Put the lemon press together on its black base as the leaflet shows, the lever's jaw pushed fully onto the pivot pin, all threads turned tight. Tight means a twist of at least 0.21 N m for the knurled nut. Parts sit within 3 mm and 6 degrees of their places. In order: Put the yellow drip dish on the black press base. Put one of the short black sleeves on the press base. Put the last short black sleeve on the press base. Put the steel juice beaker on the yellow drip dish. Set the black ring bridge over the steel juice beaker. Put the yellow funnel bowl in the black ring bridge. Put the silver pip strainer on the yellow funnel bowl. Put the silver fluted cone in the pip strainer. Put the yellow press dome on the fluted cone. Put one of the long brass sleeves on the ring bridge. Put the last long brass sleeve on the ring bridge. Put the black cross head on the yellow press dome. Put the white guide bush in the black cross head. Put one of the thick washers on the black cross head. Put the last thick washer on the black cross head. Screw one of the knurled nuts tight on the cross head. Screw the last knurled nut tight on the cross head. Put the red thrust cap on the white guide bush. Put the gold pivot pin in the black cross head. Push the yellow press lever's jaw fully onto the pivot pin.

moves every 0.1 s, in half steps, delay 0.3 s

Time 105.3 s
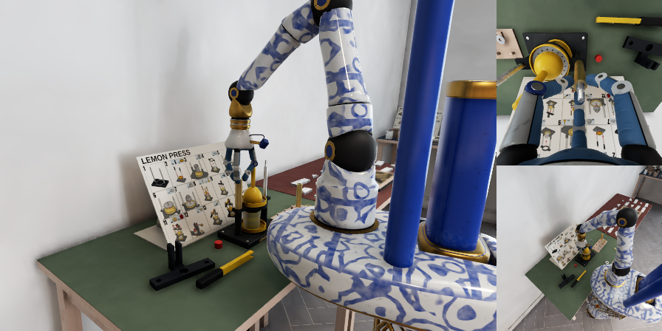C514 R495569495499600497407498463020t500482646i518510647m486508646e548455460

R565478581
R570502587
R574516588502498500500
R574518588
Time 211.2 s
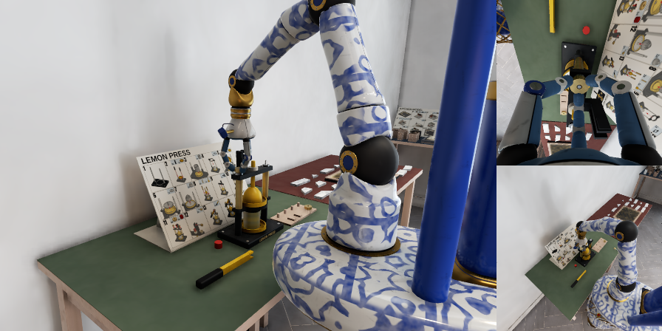C514 R496563494500600500462500592023t500481646i517510646m482509646e543459442

R496498499500612500500
R498498500500612500500
R498498500500612500500
R498498502500612502500
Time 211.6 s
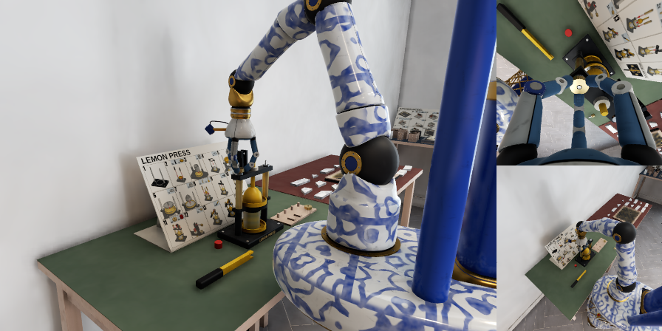C514 R496563494500600500543500590023t500481646i517510646m482510646e541459440

R498498502500612502500
R498498500500608500500e494500497
R498498500498592500500
R498498502500570500500
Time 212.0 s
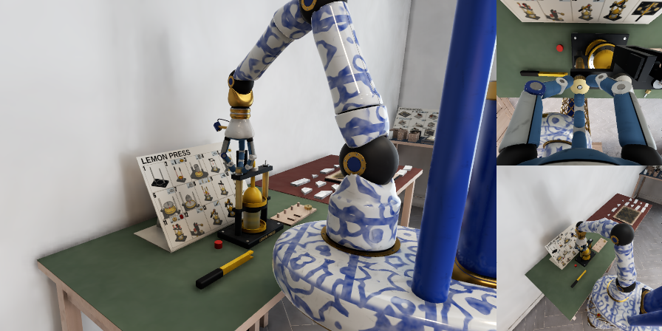C514 R496563494500600500596500527023t500481646i517510646m483510646e539459438

R498498502500540500500
R500498500
hold
hold
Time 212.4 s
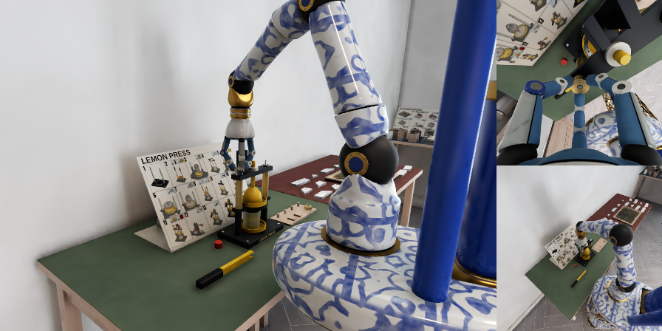C514 R495563494500600500592500460023t500482646i518510646m483510646e537459437

hold
Rt500511495i483491491m515490492
R500496502
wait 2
Rt500506498i492495496m508495496
